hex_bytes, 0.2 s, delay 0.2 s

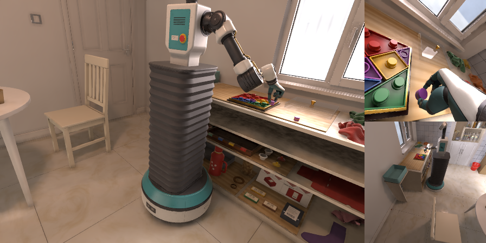R 624 330 1208, 2 100 0, 95 -2 32, 14, tips 15 27 125, 15 67 126, 6 44 67, -9 40 59, -21 40 54. Base. Camera 1215, 3 40 92, 100 -7 0

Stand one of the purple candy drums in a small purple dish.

ABA86B7FD7F780C5D9FFF800800800800800800800800800800800800800800800800800800
